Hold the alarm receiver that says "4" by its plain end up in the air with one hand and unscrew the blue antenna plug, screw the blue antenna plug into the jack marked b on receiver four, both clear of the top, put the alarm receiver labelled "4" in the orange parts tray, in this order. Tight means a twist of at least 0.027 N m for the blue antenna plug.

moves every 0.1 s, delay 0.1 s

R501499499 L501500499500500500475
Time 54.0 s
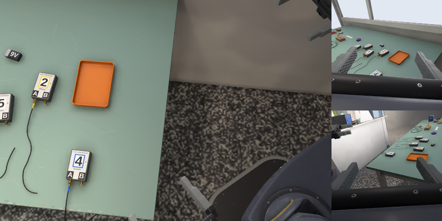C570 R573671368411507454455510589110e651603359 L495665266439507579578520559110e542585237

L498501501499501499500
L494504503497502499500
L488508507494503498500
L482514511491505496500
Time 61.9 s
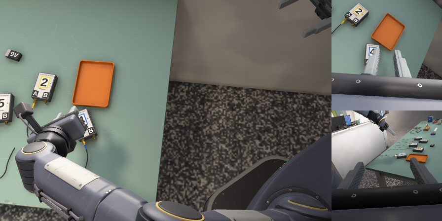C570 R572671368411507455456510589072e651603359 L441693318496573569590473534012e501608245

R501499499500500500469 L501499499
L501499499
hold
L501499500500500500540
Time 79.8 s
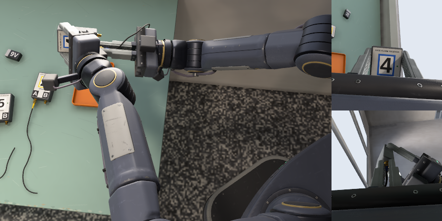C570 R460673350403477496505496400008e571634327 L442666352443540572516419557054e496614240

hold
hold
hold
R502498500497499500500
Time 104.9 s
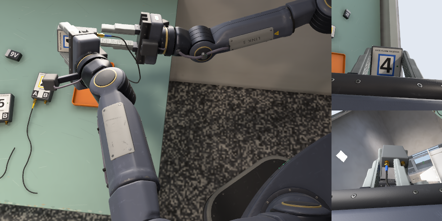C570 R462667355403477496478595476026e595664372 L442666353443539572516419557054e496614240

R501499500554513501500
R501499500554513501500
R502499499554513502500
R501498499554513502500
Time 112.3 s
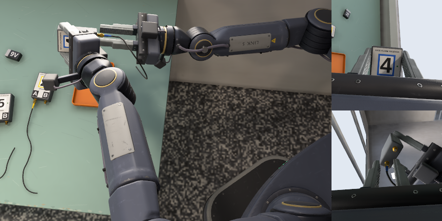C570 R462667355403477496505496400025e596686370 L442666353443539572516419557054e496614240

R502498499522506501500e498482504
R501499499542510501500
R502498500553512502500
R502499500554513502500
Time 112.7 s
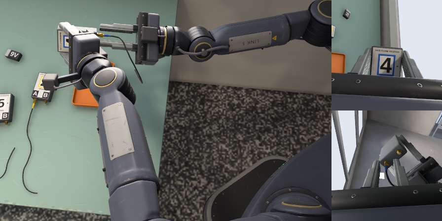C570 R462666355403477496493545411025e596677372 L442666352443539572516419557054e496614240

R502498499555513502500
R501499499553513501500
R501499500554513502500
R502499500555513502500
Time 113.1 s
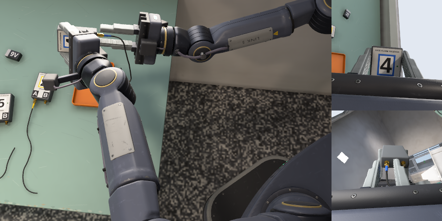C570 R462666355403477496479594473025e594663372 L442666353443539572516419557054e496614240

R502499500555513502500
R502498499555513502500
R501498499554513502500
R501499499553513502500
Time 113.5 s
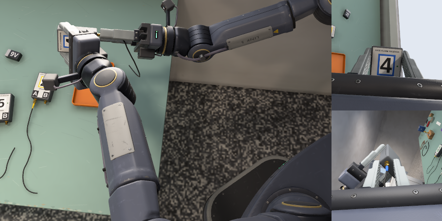C570 R462666355403477496478582553025e592653368 L442666353443539572516419557054e496614240

R501499500553513502500
R502499500554513501500
R502499500555513501500
R502499499554513502500
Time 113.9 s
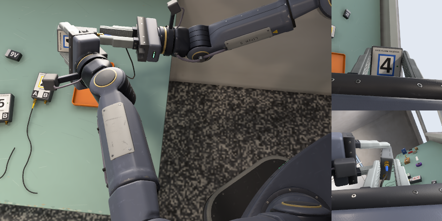C570 R462666355403477496492518598025e589644363 L442666353443539572516419557054e496614240

R501499499554513502500
R501499499554513502500e489484481
R501498500553512502500
R502498500554513502500
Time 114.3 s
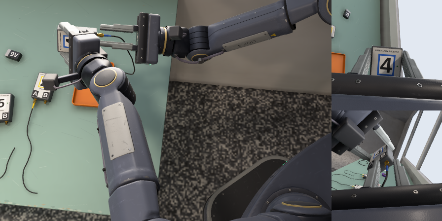C570 R462666355403477496510443581025e585637356 L442666353443539572516419557054e496614240

R502500500555513502500
R501499499555513502500
R501498500553513502500
R502499500554513502500
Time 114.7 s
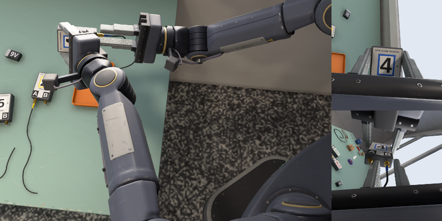C570 R462666355403477496523404513025e581633348 L442666353443539572516419557054e496614240

R502500500555514501500e489493476
R501499499554513501500
R501498499554513502500
R502499500555513502500
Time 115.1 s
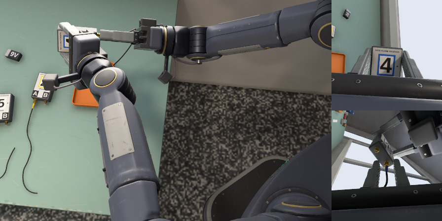C570 R462666355403477496520426436025e577630338 L442666352443539572516419557054e496614240

R502500499554513502500
R501499499552513502500
R501499500538509501500
R502499500524506501500
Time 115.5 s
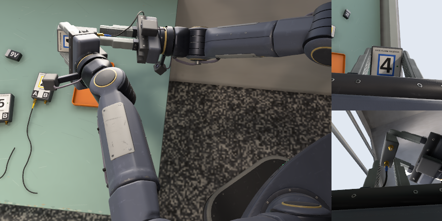C570 R462666355403477496507487401025e574630330 L442666352443539572516419557054e496614240

R502498500511503501500
hold
hold
R502499500499500500495
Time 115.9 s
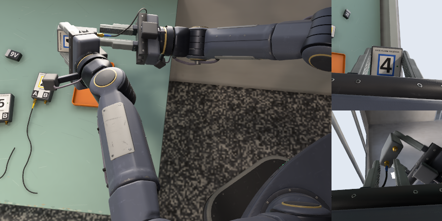C570 R462666355403477496505497400025e573630329 L442666353443539572516419557054e496614240

hold
R502499500500500500495
R501499499500500500495
R501499499500500500495e498502497
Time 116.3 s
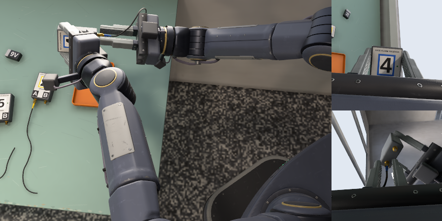C570 R462666355403477496505496400020e573630329 L442666353443539572516419557054e496614240

hold
R502499500500500500495
R502499500
R502499500500500500495
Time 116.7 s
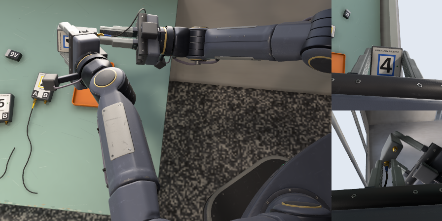C570 R462666355403477496505496400015e573630328 L442666353443539572516419557054e496614240

hold
R502499499500500500497
hold
R501498500
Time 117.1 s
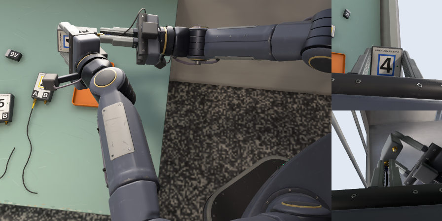C570 R462666355403477496505496400008e573630328 L442666353443539572516419557054e496614240

hold
R502499500500500501497
hold
R501499500500500500500
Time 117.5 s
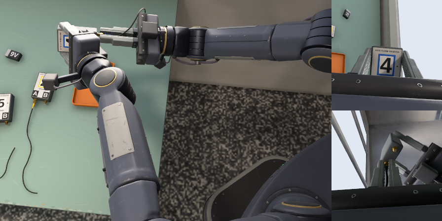C570 R462666355403477496505496400008e573631328 L442666353443539572516419557054e496614240

hold
hold
hold
R502499499478495499500
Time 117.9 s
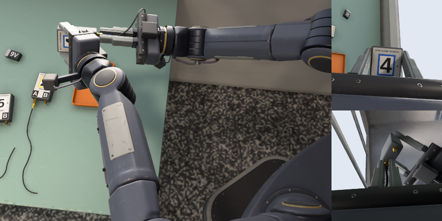C570 R462666355403477496505496400008e573631328 L442666353443539572515419557054e496614240

R502499499455490499500
R502498500445487499500
R502499500446487498500
R502499500445487498500e508504521
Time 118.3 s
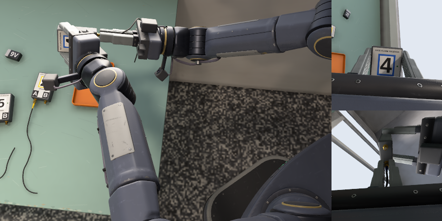C570 R462666355403477496519432429008e577630338 L442666353443539572516419556054e496614240

R501499499444487499500
R501499499444487499500
R502499500446487499500
R502499500445487498500
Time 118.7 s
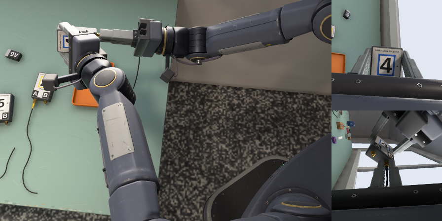C570 R462666355403477496523403506008e581633347 L442666353443539572516419557054e496614240

R502499500446487498500
R502499499444487499500
R501499499444487499500e507513517
R501499499446487499500
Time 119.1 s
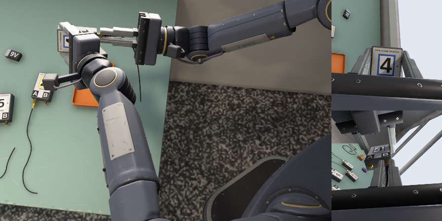C570 R462666355403477496511438578008e585637355 L442666353443539572516419557054e496614240

R502498500446487499500
R502499500445487499500
R502499500445487498500
R501499499446487498500
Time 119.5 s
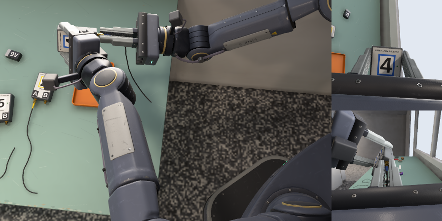C570 R462666355403477496493514599008e589644363 L442666353443539572516419557054e496614240

R501499499446487499500
R502499499445488499500
R502499499444487498500
R502498499444487498500
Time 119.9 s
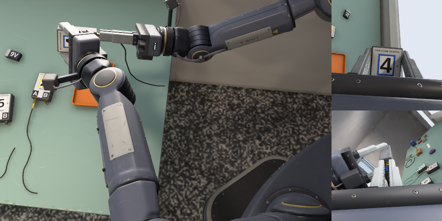C570 R462666355403477496479580556008e592653368 L442666352443539572516419557054e496614240

R501499500445487499500
R501499499446487499500
R501499500445487499500
R502498499445487498500
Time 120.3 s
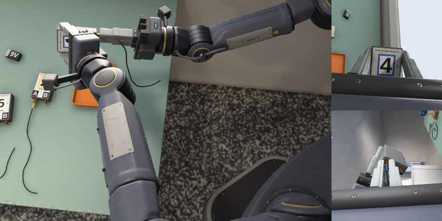C570 R461666355403477496479595476008e594664372 L442666353443539572516419557054e496614240

R502498499445487498500
R502498499446488499500
R501499499445487499500
R501499499445487499500
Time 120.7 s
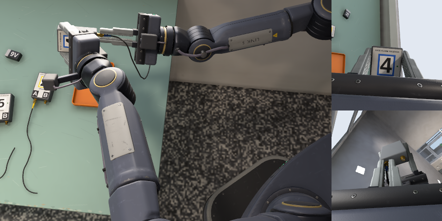C570 R461666355403477496493546412008e596677372 L442666352443539572516419556054e496614240

R502498500447488498500
R502498499454489499500
R502498499464492500500
R502499499480496500504
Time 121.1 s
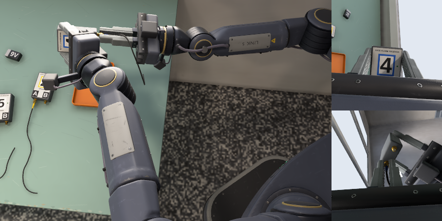C570 R461666355403477496508481402009e596688369 L442666353443540572516419557054e496614240

R502498499493498500500
hold
R501499499500500500500
hold
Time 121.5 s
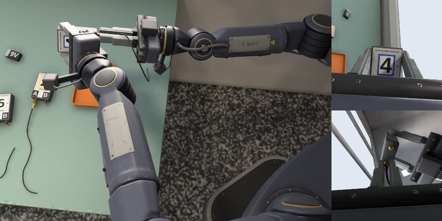C570 R461666355403477496510475404009e596690369 L442666353443540572516419557054e496614240

hold
hold
hold
hold
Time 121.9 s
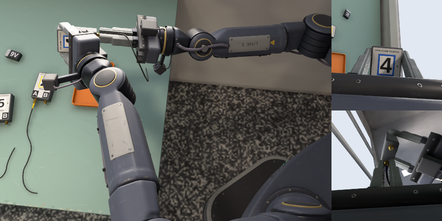C570 R461666355403477496510475404009e596690369 L442666352443539572516419557054e496614240

hold
hold
hold
hold
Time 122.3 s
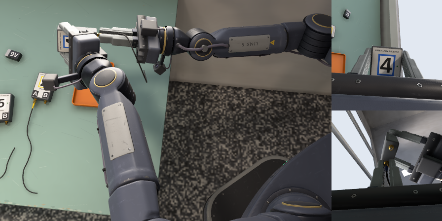C570 R461666355403477496510475404009e596690369 L442666352443539572516419557054e496614240

hold
hold
hold
hold
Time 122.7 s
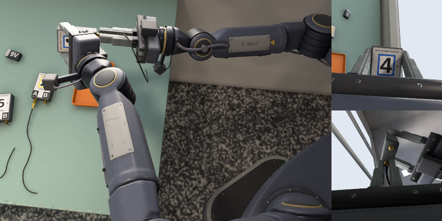C570 R461666355403477496510475404009e596690369 L442666352443539572516419557054e496614240

hold
hold
hold
hold
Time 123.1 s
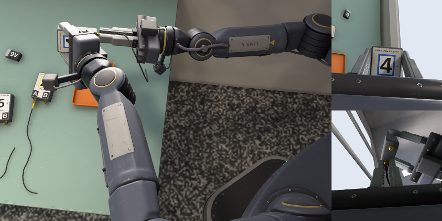C570 R461666355403477496510475404009e596690369 L442666352443539572516419557054e496614240

R502498500500500500524
hold
hold
hold
hold
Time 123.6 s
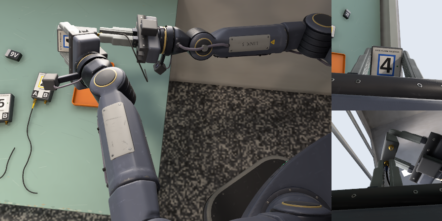C570 R461666355403477496510475404021e596690369 L442666353443539572516419557054e496614240

hold
R502499499
R506499499
R512501499
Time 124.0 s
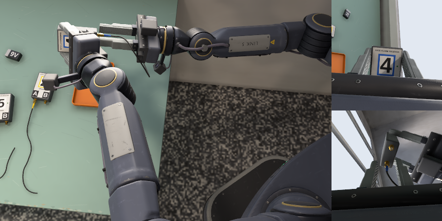C570 R462666355403477496510475404033e596689369 L442666353443539572516419557054e496614240

R522503500502500500500
R532506501504501500500
R542508501509502500500
R547510501513503501500
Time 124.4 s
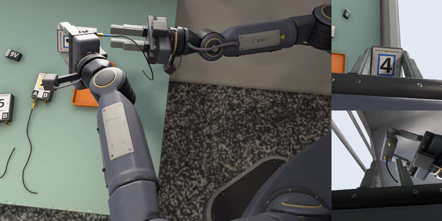C570 R472669355403477496509479403033e607685377 L442666353443539572516419557054e496614240

R549510501515503501500 L502499500499501501500
R549510500516504501500 L501501500498504501500
R542508500514503501500 L502503500496507503500
R531506500511502500500 L502505500493511505500
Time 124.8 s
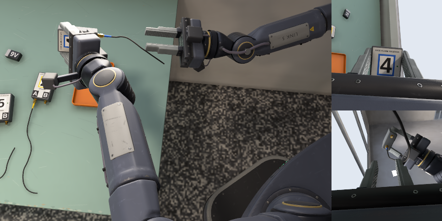C570 R492674356403477497503501400033e624682385 L442666353445540573519421558054e497613240

R519503500507501500500 L503507501491514506500
L503507501491515506500
R502499499 L503508500491515506500
L502507499490515507500
